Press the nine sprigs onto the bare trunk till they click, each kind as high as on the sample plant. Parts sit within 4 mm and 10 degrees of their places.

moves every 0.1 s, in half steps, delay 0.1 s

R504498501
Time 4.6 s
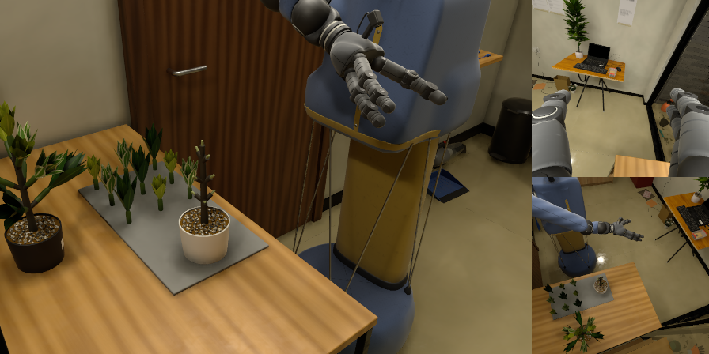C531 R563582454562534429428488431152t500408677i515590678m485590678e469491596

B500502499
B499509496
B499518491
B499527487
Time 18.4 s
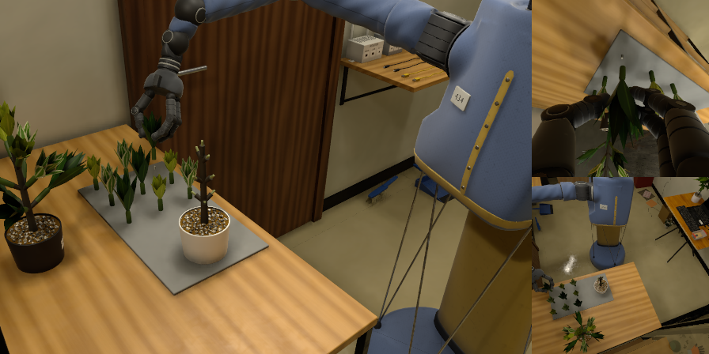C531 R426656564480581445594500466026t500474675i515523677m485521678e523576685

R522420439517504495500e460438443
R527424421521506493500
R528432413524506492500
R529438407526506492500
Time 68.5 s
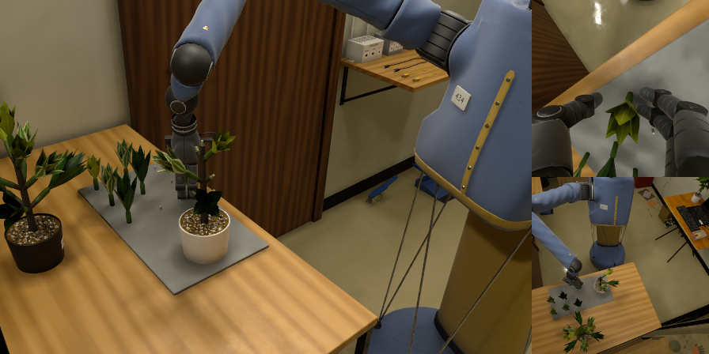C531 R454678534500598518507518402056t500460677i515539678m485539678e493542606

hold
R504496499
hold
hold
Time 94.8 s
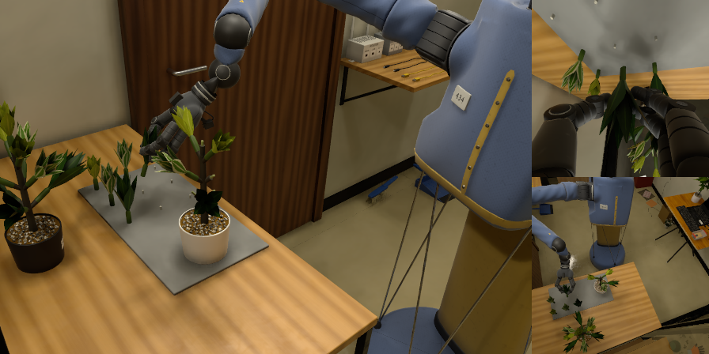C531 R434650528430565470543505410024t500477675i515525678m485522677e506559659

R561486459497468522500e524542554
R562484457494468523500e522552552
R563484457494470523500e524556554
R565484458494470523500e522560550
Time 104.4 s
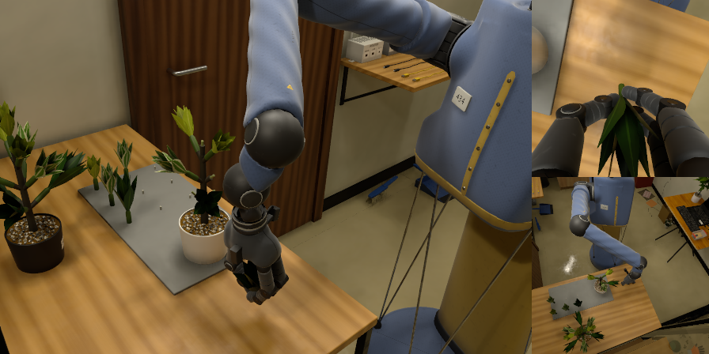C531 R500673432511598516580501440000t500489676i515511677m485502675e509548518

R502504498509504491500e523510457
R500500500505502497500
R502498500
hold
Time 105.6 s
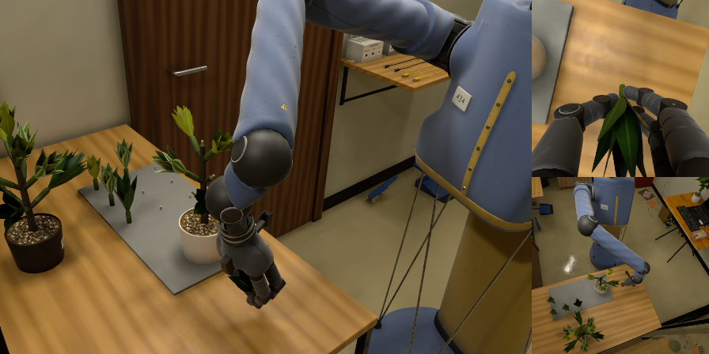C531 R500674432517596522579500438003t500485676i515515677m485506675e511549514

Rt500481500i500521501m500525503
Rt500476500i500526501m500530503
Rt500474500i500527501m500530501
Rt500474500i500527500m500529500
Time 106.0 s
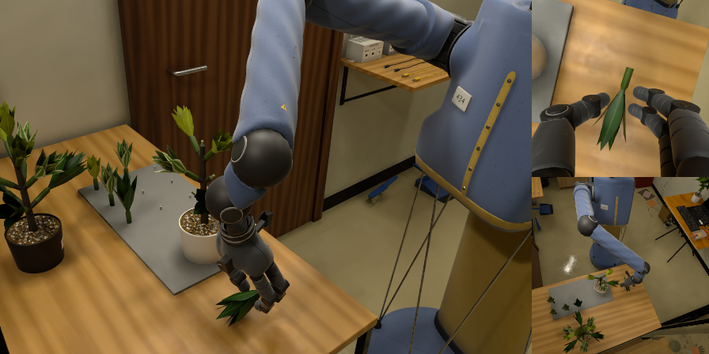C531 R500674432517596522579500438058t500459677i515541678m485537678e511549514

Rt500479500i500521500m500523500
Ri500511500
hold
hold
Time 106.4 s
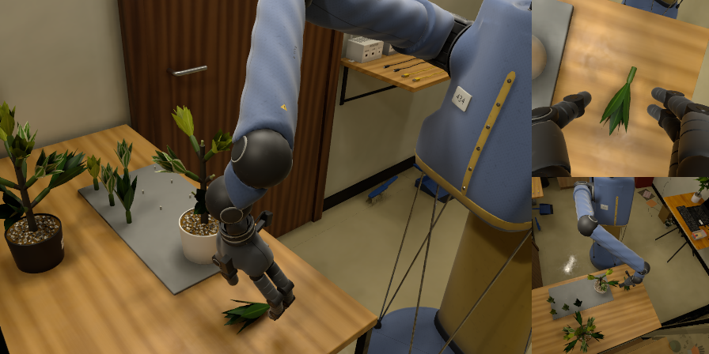C531 R500674432517596522579500438098t500439677i515560679m485559678e511549514

hold
hold
hold
hold
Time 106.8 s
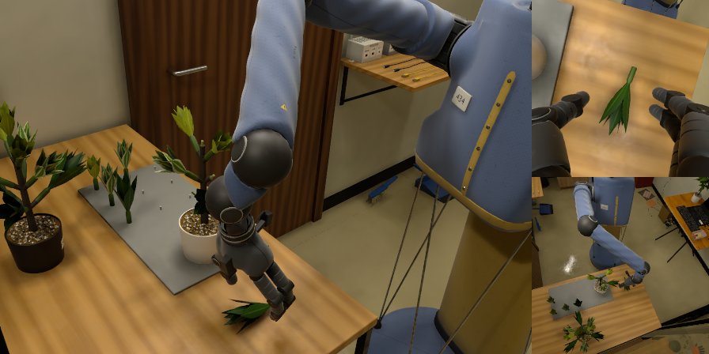C531 R500674432517596522579500438099t500439677i515561679m485560678e511549514

hold
R504498501
hold
hold
R502498500
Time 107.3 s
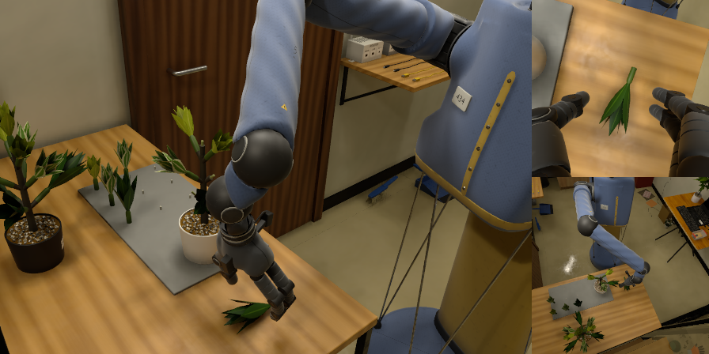C531 R500674433517596522579500438099t500439677i515561679m485560678e511549514

hold
R502496500
R502486500
R502476500
R504460501
R504448501e522462491
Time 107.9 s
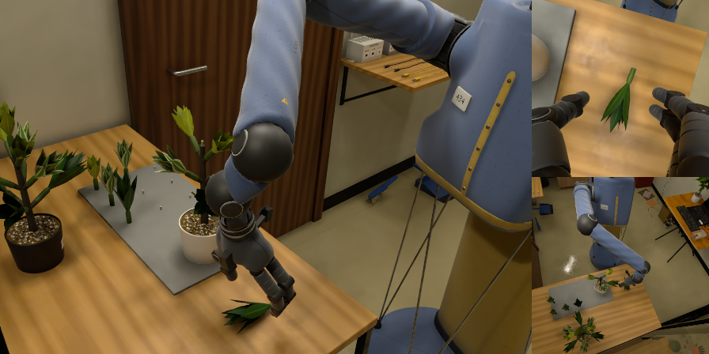C531 R500670433517596522579500438099t500439677i515561679m485560678e512546515

R502446498e530450489
R502450498e526462490
R502462500500500498500e515480494
R502474500
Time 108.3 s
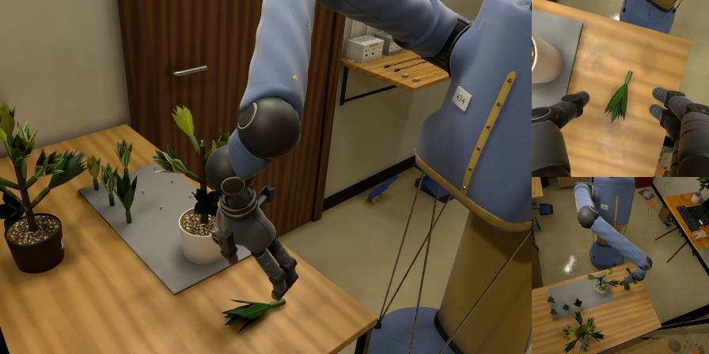C531 R500659433517596522579500438099t500439677i515561679m485560678e517536515

R502486500
hold
hold
R511492483t500505500i500498500m500497500
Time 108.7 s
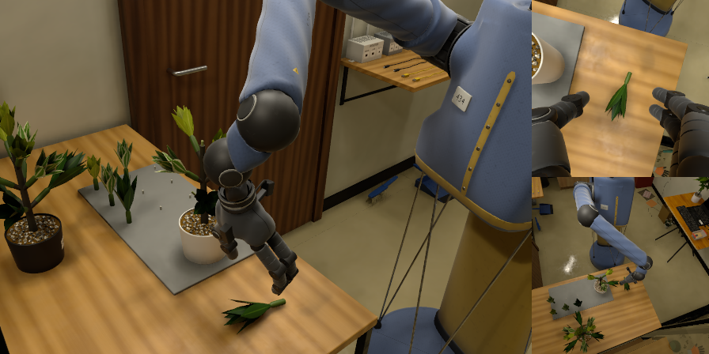C531 R500658433517596522579500438099t500439677i515561679m485560678e517535515

R519490467500502500500t500513500i500489500m500488500
R518496464502512500500
R510508473502522500500i500489500m500488500
R492526489500528500500t500508500i500489500m500488500
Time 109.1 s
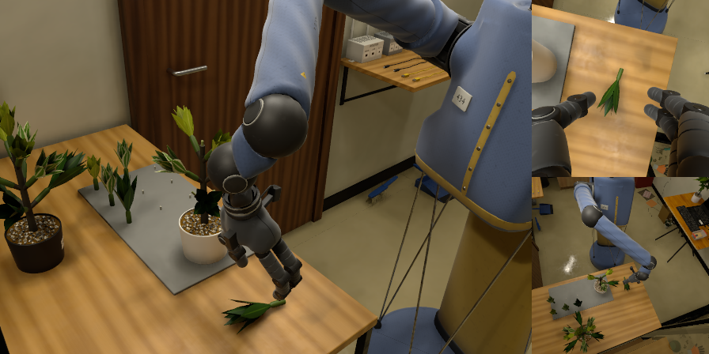C531 R503658426519596521573500431076t500451677i515550679m485548678e519538510

R475540506500532498500t500501500i500499500m500499500
R469546515500526498500t500510499i500493499m500493499
R473544516500520500500t500505500m500496500
R484534512500514500500i500495500m500496500
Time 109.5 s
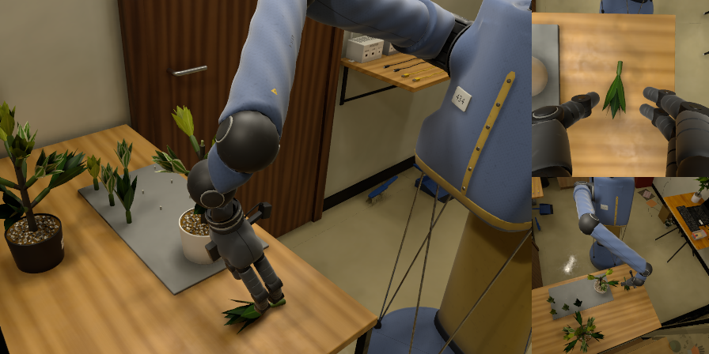C531 R497668428524595517558500418060t500459676i515542678m485541678e512548514

R494524509500508500500t500506499i500495499m500495499
R501512504t500499500i500499500m500499500
Rt500499500m500501500
hold
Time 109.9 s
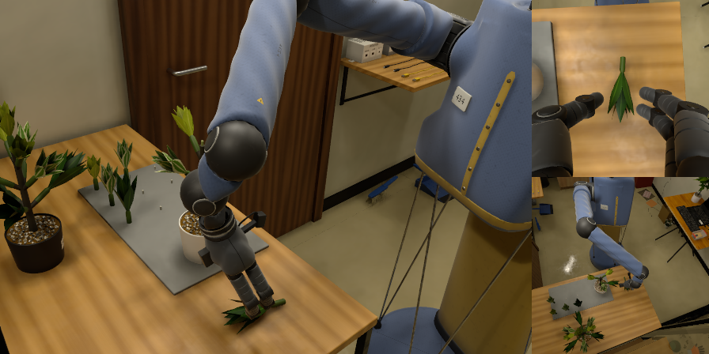C531 R496671429525595516555500416057t500460676i515539678m485538678e509551515

hold
R506510503500500502500
R511522506
R513528506497500504500e491512507
R513528506497500506500e489516508
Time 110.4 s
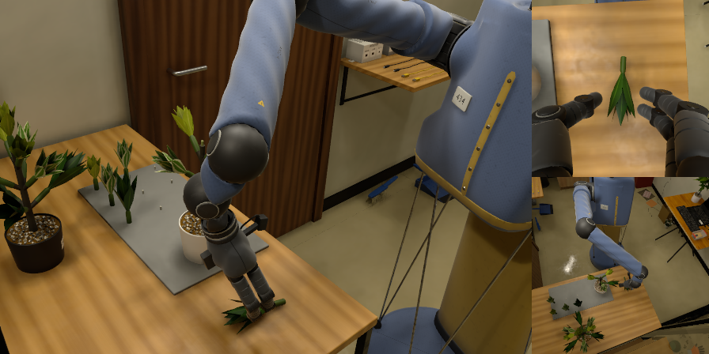C531 R497675430524596516555500416058t500460676i515540678m485540678e508553517

R513528506e489522506
R511532506t500504500i500496500m500496500e492524501
R510526504t500505500
R508518503t500505500i500495500m500496500
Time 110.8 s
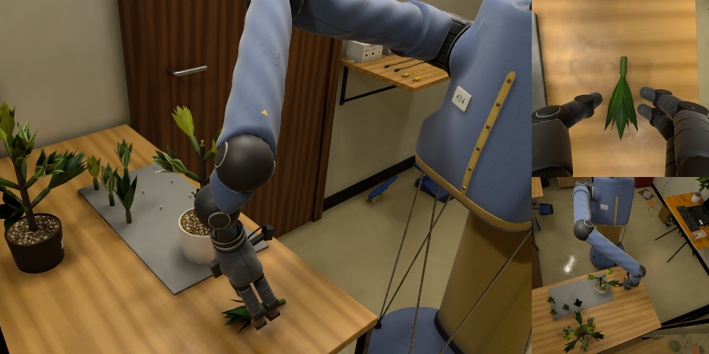C531 R499682431522596515555501416054t500461676i515538678m485538678e506556518

R506508501t500501500i500500501m500500501
Rt500506499i500495500m500495500
Rt500514496i500489498m500489498
Rt500516496i500487497m500487497
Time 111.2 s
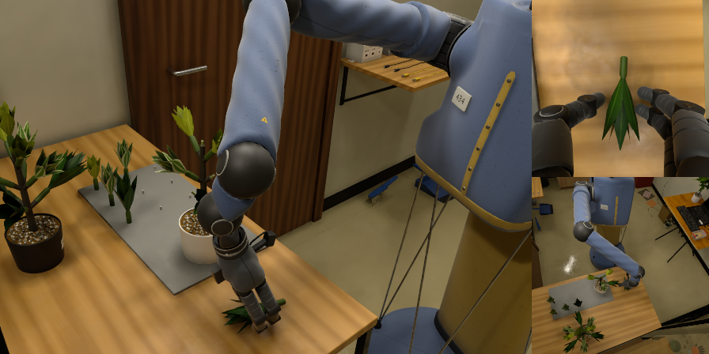C531 R500684431522596515555500416044t500467676i515534678m485534678e505557519

Rt500519494i500484496m500484496
Rt500517495i500487496m500485496
Rt500517494i500486496m500482495
Rt500517494m500481495
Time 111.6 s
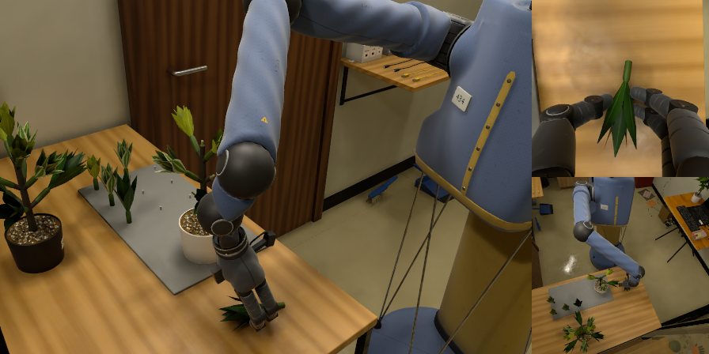C531 R500684431522596515555500416025t500478674i515524676m485527677e505557519

hold
Rt500517494i500487496
R502496500t500517494m500482494
R502490500
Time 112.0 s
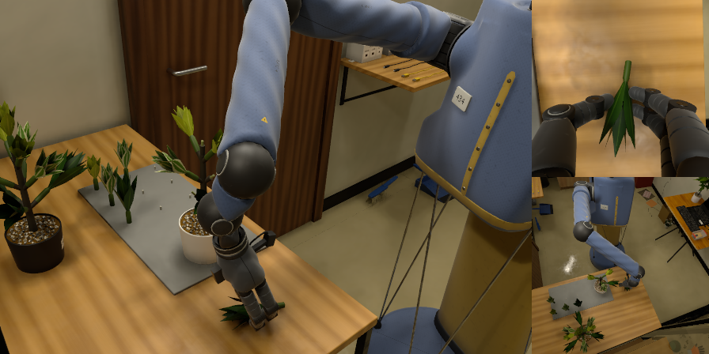C531 R500684432522596515555500416022t500479674i515522676m485525677e505557519

R502482500
R502474500t500517494i500486496m500482494
R506468501
R520464513498500502500
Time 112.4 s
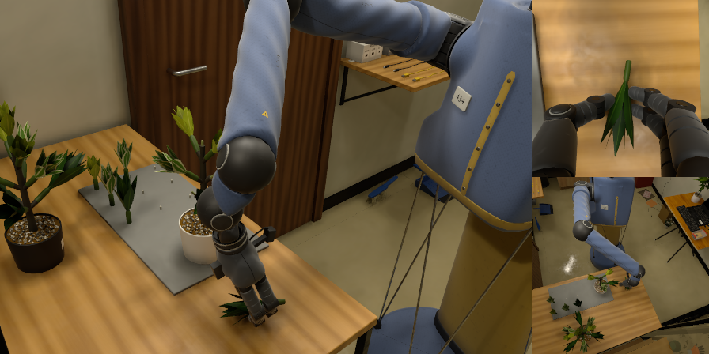C531 R500680432522596515555500416020t500480674i515521676m485524677e506554520

R536462530495498505500t500517493i500486495m500481494
R553462551489496506500e470466584
R562464571485496508500e462468611
R557468584480498509500e459476631
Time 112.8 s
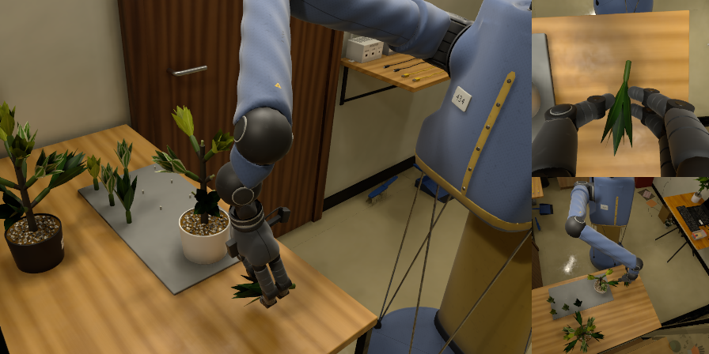C531 R508672440517598509556498417019t500480674i515521676m485523677e499546539

R549472589478498509500e466476638
R534476591477496506500e475474642
R518476588475496506500e478486650
R505478586475498504500e479506659
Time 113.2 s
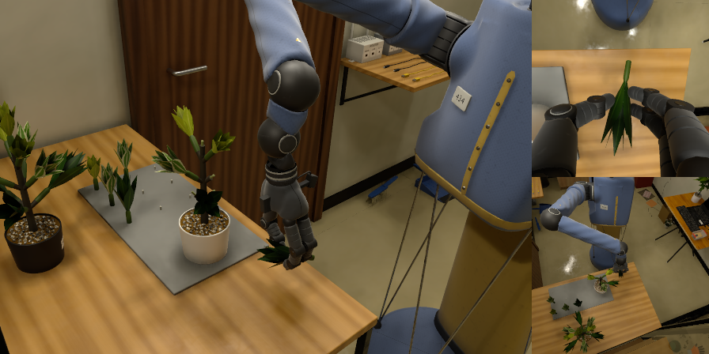C531 R517666459510599492559488420019t500480674i515520676m485523677e494540570

R491480582473498502500e484520662
R480480576473498502500e493526661
R473480571475498502500e501530656
R469482566475498502500e510536655
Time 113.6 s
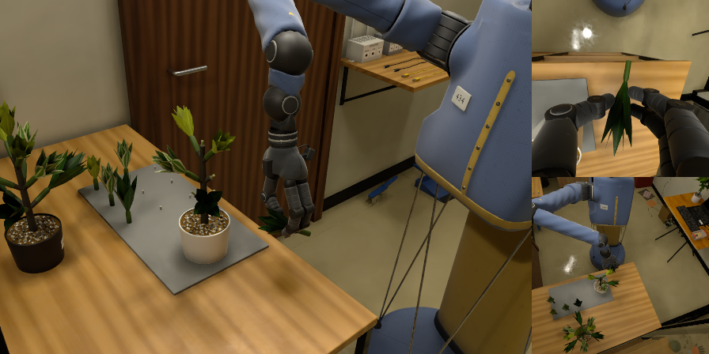C531 R513662478507595470561472426019t500480674i515520676m485523677e492544605

R462480563473498502500
R456480560473500502500
R448480557471500502500
R437476553469500501500e542562644
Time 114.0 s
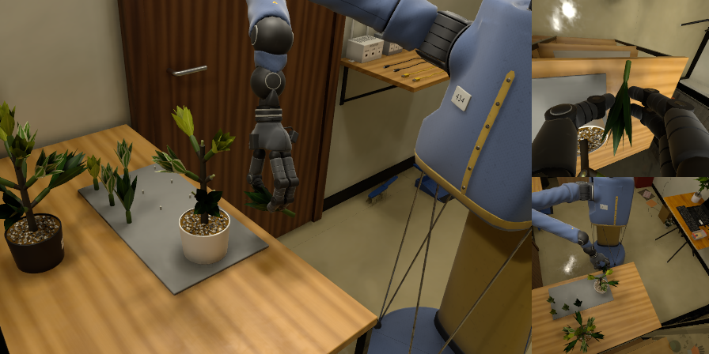C531 R504658490506588453562460432019t500480674i515520676m485523677e497555639

R430474546467500501500e546562629
R421472536468502499500e545562612
R415470523468502499500e538558589
R411468510468502499500
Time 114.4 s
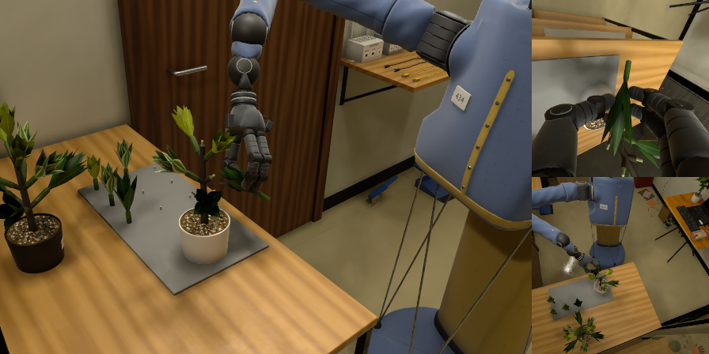C531 R487652499506574434561445443019t500480674i515520676m485523677e506567662

R409468498470504499500
R409468486472504500500
R412468478472504498500e496534501
R416468470474506498500e489526490
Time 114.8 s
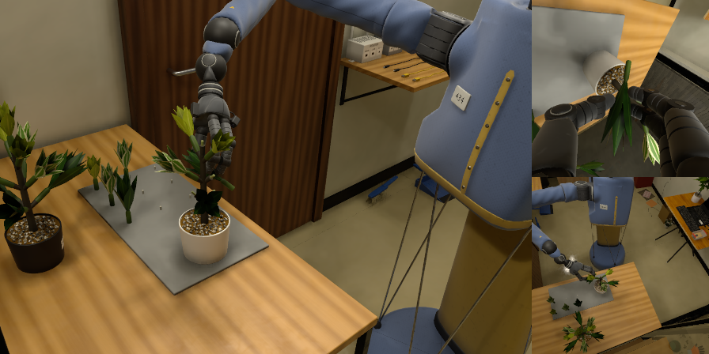C531 R467645498505558419559433456019t500480674i515520676m485523677e507576666

R426470468478506499500
R440476468482504499500
R456484471484504499500
R474488476488504498500
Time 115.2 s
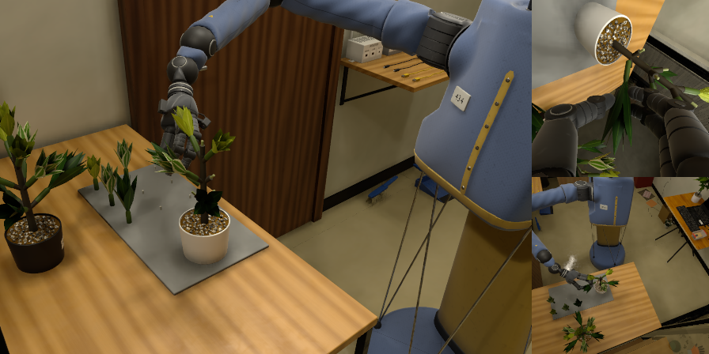C531 R451640491504545411557426465019t500480674i515520676m485523677e504581662

R488492484
R499496492498502502500
R503496496498502502500
hold
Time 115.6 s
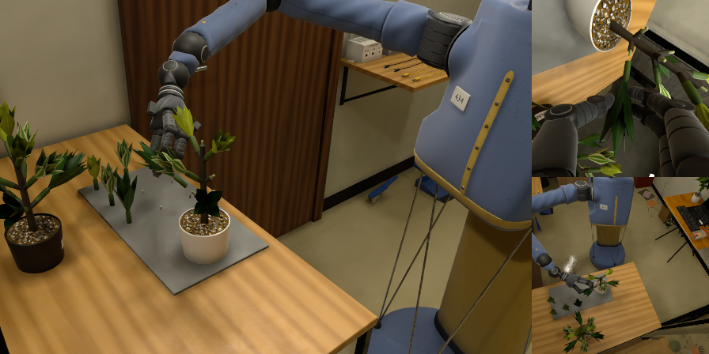C531 R448639488503541409556424467020t500479674i515521676m485523677e503582660

hold
hold
hold
R503496496t500520492i500486495
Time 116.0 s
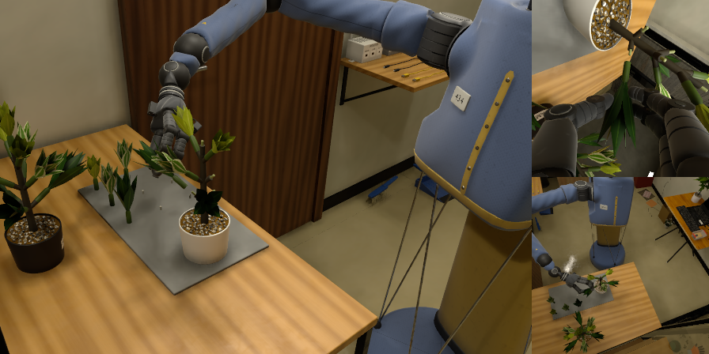C531 R448639488502541409556424467022t500478675i515521676m485524677e503582660

hold
hold
hold
R505498497500498500500
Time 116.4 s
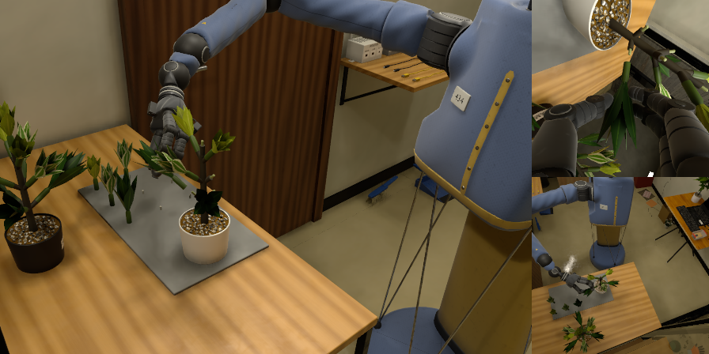C531 R448639488502541409556424467023t500478675i515521677m485525678e503582660

R507500495502496498500
R509502493502496498500
R509502493502496498500
R509502493505496497500e494492489
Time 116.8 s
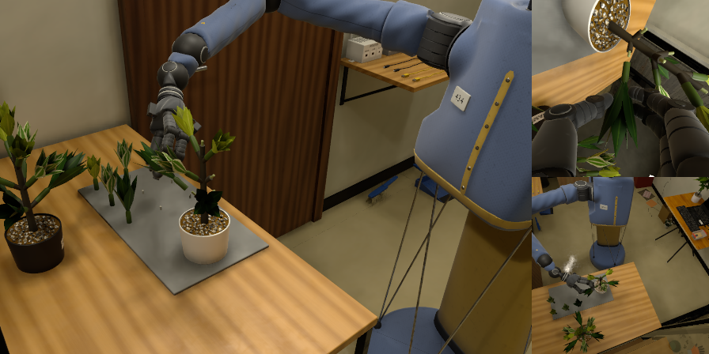C531 R449640487505542409556424468024t500477675i515521677m485526678e502582659

R511500494502496498500e494492487
R511500494
R509504497
R506502499
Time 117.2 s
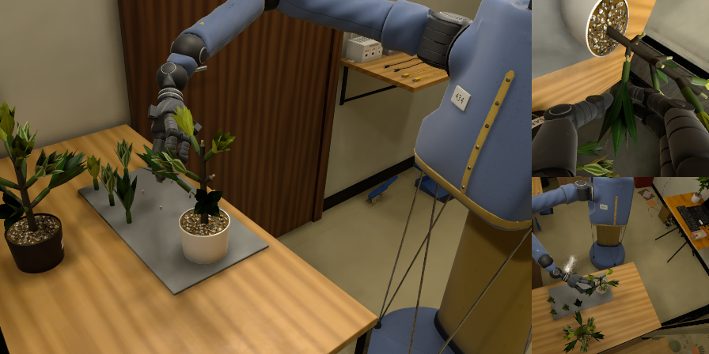C531 R450641486508543410556423468024t500477675i515521677m485526678e501581657

R507500497
R509500497502500500500
R509502495
R509502495
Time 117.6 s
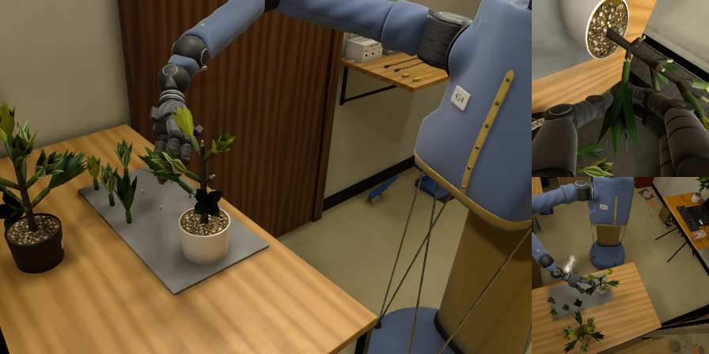C531 R451641486508543410556424468024t500477675i515521677m485526678e501581657

R511502496
R509502497
R507502497
R507502497
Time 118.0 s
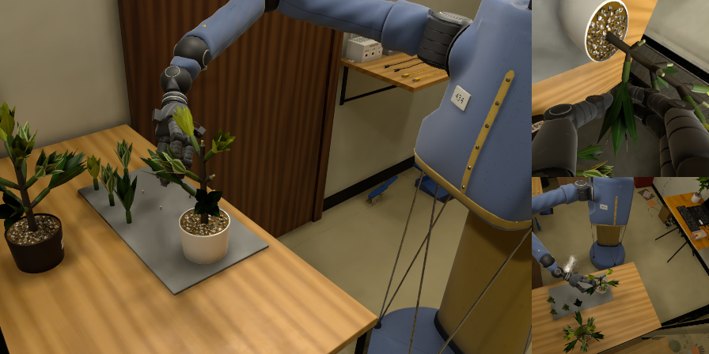C531 R452642486508543410556423468024t500478675i515521677m485526678e501581657

R502496498
R502496498
hold
hold
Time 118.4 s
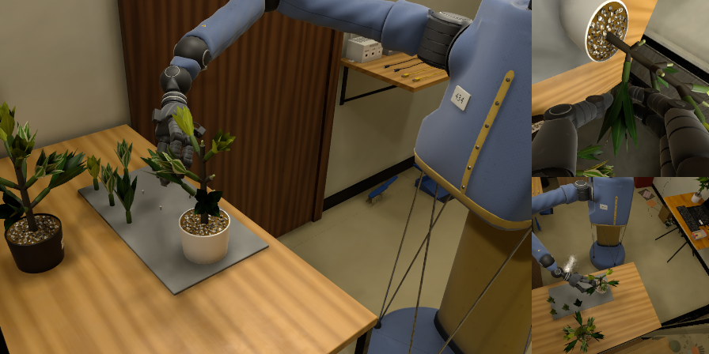C531 R452642486508543410556423468024t500478675i515521677m485526678e501581657

Rm500478492
hold
Rt500523490m500477491
R507500497t500524490i500485495m500476491
R507502497
R507502497
hold
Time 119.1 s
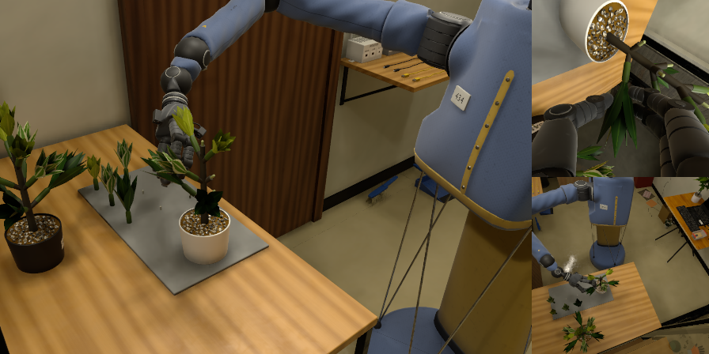C531 R453642486508543410556423468023t500478675i515521677m485526678e501581658

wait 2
Rt500515494i500490497m500485495
R504498499t500503499i500498499m500497499
Rt500499500i500501500m500501500
Rt500498500i500502500m500502500
Rt500497500i500503500m500503500
R502496498t500493500i500507500m500506500
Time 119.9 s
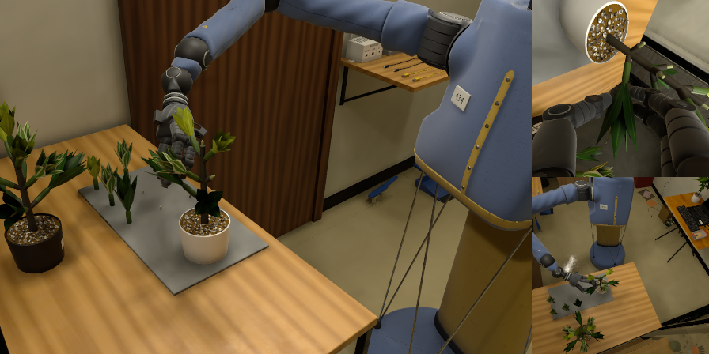C531 R453643486508544410556423468029t500475676i515524677m485528678e501581658

Rt500491501i500510501m500506500
Rt500492501
R502496500
hold
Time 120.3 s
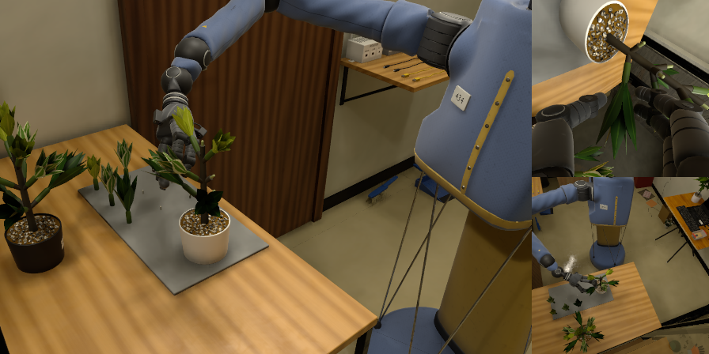C531 R453642486508544410556424468045t500466677i515533678m485534678e501581658

hold
hold
R510492516
R517488533502502502500t500496500i500505500m500504500
R511492556507508507500t500494500i500506500m500505500
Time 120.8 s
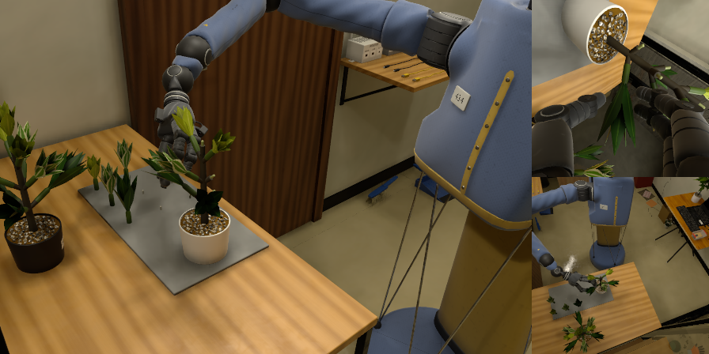C531 R455641491506545411556425466050t500463677i515536678m485536678e504581662

R499500571515514510500
R488508577518516513500e537480548
R482514574522518516500e534478542
R478518572524520516500m500501500e531484537
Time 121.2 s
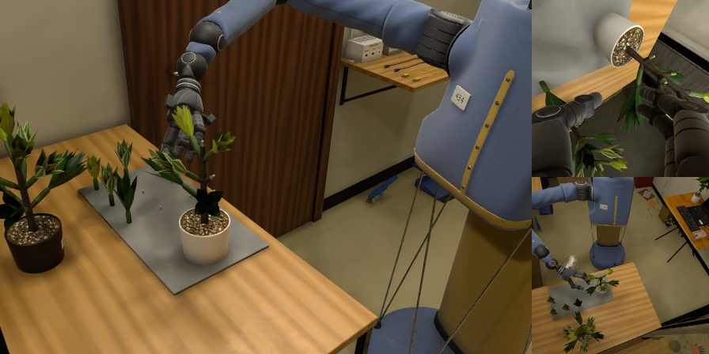C531 R452644506491555417558435451057t500459677i515539678m485539678e512577673

R475518571522522516500e528488531
R471522570521522518500
R469524568523520518500
R467528566524520516500
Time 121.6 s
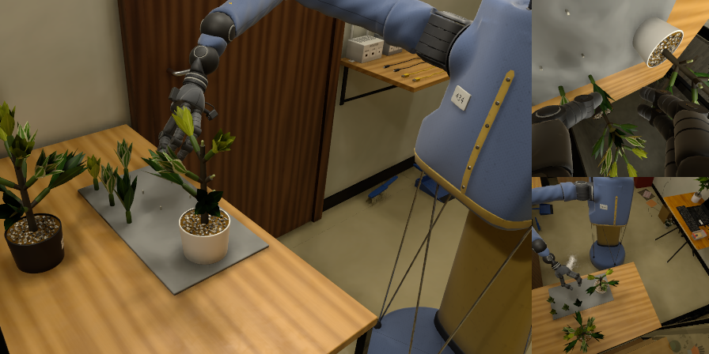C531 R444649523471565429556451433058t500459677i515539678m485539678e517576679

R466530563522520516500e509494508
R464532561522522516500
R462530559523522518500
R460530558523522518500
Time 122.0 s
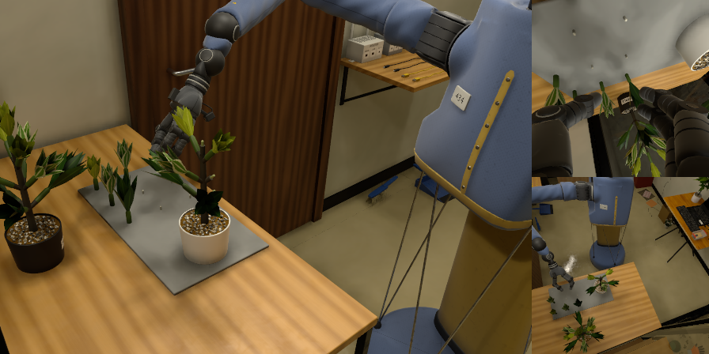C531 R435657537453570446549470418058t500459677i515539678m485539678e519575681

R460528558522522516500
R465526555522520516500e492492489
R468522550522520516500e486494484
R471516540518518513500e483500481
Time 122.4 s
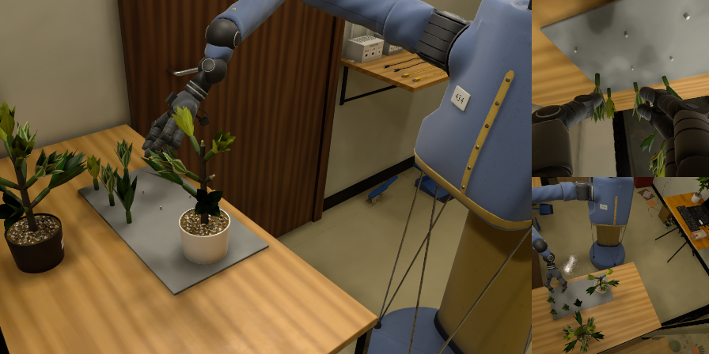C531 R426663550438571465539489408058t500459677i515539678m485539678e518574679

R475516530515514510500e485496481
R479510519511510508500e485498481
R485502508507508505500
R494500501506504503500
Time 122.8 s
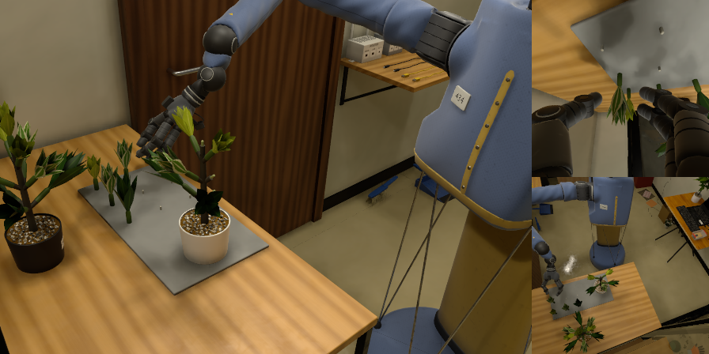C531 R421666556432569476532498405058t500459677i515539678m485539678e515573675

hold
hold
hold
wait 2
R503498496
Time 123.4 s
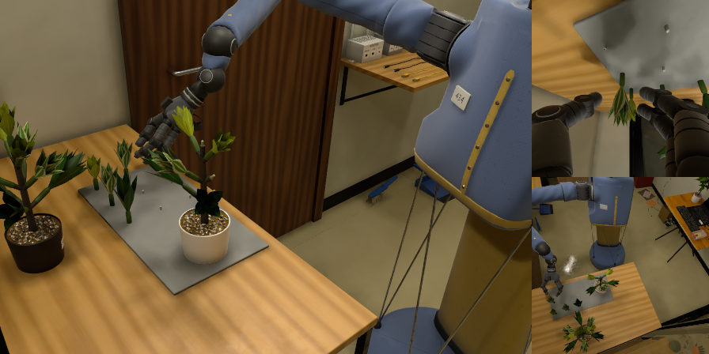C531 R421666556432569477531500405058t500459677i515539678m485539678e514573674

hold
hold
hold
R492498497
R481498493500502502500
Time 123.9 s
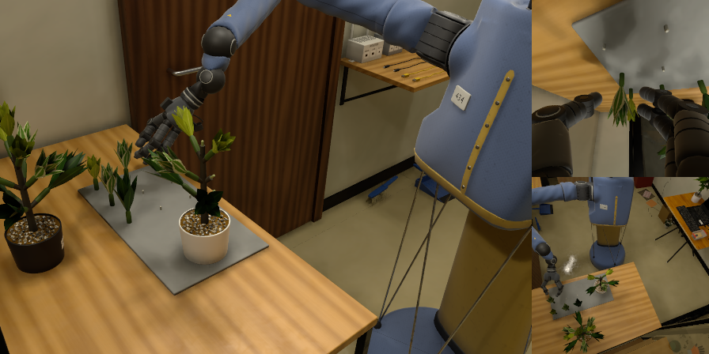C531 R420667555432569477531500405058t500459677i515539678m485539678e513573674

R473500490
R473500490t500504500i500496500m500496500
R473500490t500505500m500495500
R475500490t500505500i500496500m500495500
